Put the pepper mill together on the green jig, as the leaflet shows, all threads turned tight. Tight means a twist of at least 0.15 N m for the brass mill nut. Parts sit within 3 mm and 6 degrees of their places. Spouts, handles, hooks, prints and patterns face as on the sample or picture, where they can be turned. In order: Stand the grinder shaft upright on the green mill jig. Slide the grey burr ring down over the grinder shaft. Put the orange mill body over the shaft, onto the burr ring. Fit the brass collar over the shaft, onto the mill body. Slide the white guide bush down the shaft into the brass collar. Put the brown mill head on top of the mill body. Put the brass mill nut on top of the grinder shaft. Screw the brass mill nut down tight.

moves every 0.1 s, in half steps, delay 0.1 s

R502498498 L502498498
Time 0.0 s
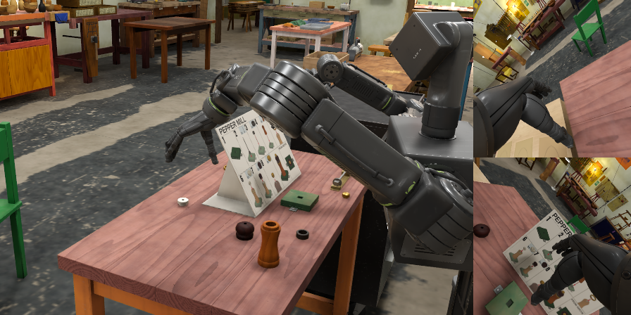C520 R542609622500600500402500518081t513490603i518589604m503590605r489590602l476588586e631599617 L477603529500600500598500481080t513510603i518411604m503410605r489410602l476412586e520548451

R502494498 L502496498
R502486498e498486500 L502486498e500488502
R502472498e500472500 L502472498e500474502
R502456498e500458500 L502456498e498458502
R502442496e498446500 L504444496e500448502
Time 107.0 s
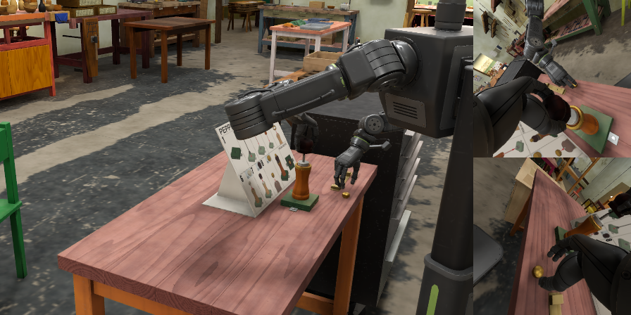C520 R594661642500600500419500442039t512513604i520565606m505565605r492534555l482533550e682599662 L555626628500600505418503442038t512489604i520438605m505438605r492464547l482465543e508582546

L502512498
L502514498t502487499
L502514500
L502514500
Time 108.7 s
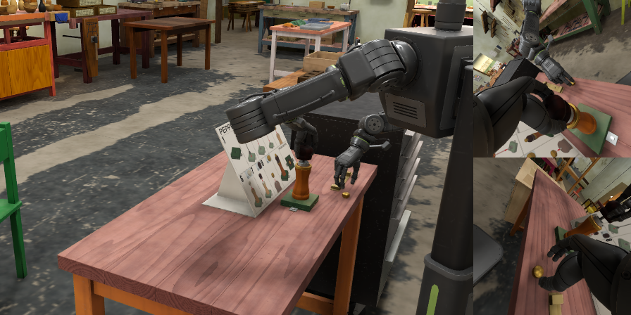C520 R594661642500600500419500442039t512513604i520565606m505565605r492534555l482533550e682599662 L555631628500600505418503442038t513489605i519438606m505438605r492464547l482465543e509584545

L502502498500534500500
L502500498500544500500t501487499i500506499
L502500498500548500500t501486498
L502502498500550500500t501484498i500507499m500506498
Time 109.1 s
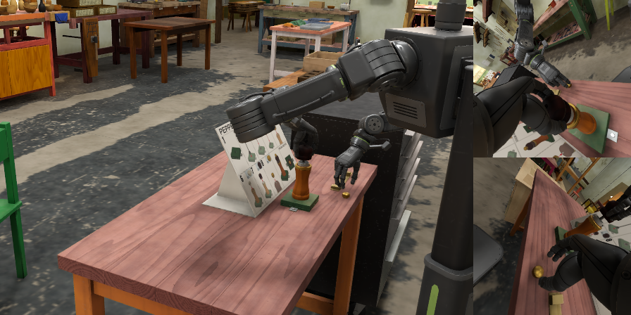C520 R594661642500600500419500442039t512513604i520565606m505565605r492534555l482533550e682599662 L555631628501600505411503455038t513490604i519439605m505439605r492464547l482465543e510584548

L502502498500550500500t501483498i499509499m500507498
L502502498500550500500t501482498m500508498
L502502498500550500500
L502502498500550500500i499509498
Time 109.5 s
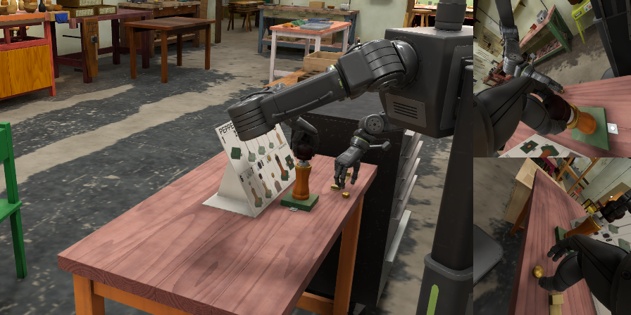C520 R594661642500600500419500442039t512513604i520565606m505565605r492534555l482533550e682599662 L555631628502600505402503481038t513489604i520438605m505438605r492464547l482465543e510585554

L502502498500552500500
L502502498500552500500
L502500498500550500500
L502500498500550500500
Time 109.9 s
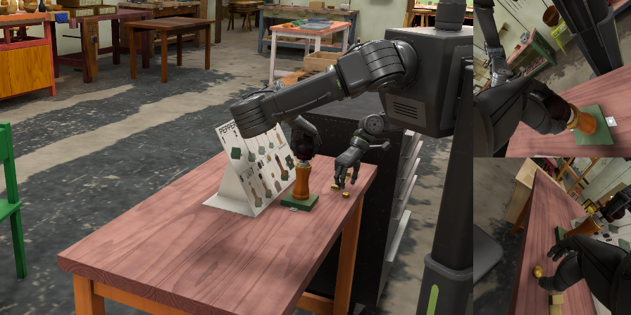C520 R594661642500600500419500442039t512513604i520565606m505565605r492534555l482533550e682599662 L555631628504600504400503509038t513489604i520438605m505438605r492464547l482465543e512585560

L502502498500550502500
L500502498500550502500
L500500496500550500500
L500500496500550500500
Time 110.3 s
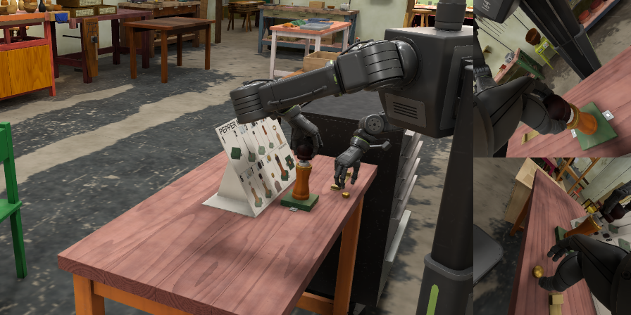C520 R594661642500600500419500442039t512513604i520565606m505565605r492534555l482533550e682599662 L556632628504600503407503536038t513489604i520438605m505438605r492464547l482465543e510578569

L498500498500550500500
L500498498500550500500
L500500498500550502500
L500500496500550502500
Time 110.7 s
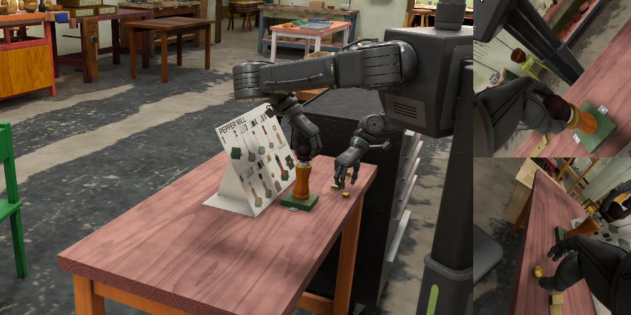C520 R594661642500600500419500442039t512513604i520565606m505565605r492534555l482533550e683599662 L556632628506600502421503561038t513489605i520438605m505438605r492464547l482465543e511567578

L500502496500550502500
L500502496500550500500
L500502498498550500500t498483497
L500498498500488500500
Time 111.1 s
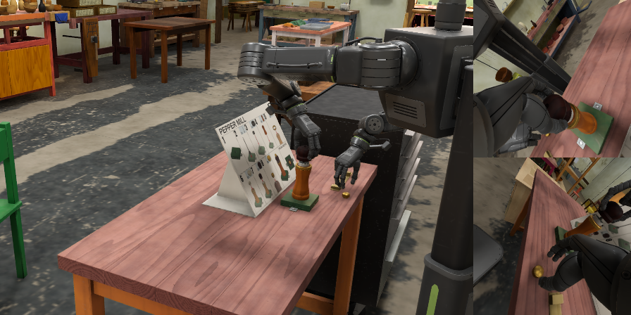C520 R594661642500600500419500442039t512513604i520565606m505565605r492534555l482533550e683599662 L556632627506600501440503580038t516489605i519438605m505439605r492464547l482465543e514557587

Lt493482497
L500498496t491483497
hold
hold
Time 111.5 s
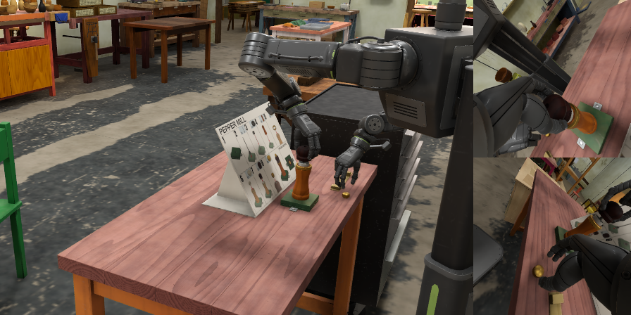C520 R594661642500600500419500442039t512513604i520565606m505565605r492534555l482533550e683599662 L555632627506600501437503578037t514489604i519438605m505439605r492464547l482465543e515553588

Le495540487
L504500498500496500500
L500502498500486500500
L500504498500474500500e493500489
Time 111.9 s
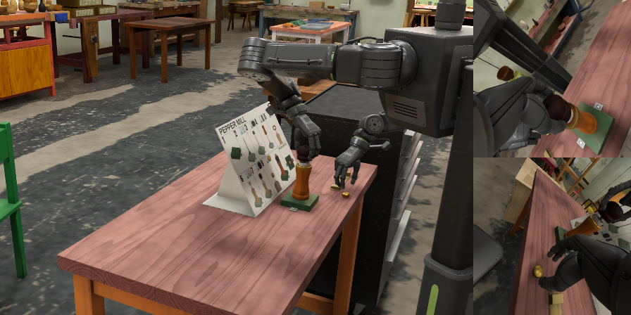C520 R594661642500600500419500442039t512513604i520565606m505565605r492534555l482533550e683599662 L556632628506600501435503576037t513489604i519438605m505438605r492464547l482465543e513558586

L500506500500466500500t498483497e493482491
L500508500500464500500
L500508500500470500500t502483497
L500508500500480500500
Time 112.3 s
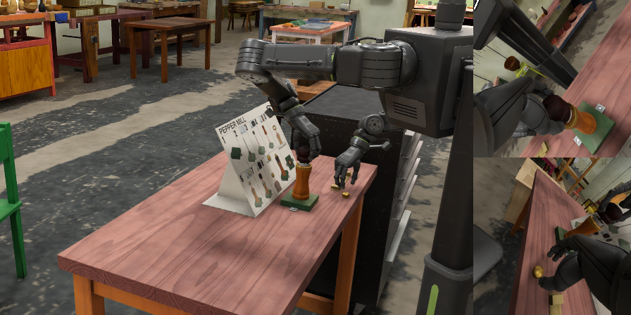C520 R594661642500600500419500442039t512513604i520565606m505565605r492534555l482533550e683599662 L556633628505600502424503565037t510488604i520439605m505438605r492464547l482465543e512556584

L500510498
L502512498e502502504
L502512498
L502512498t503483498m500509497
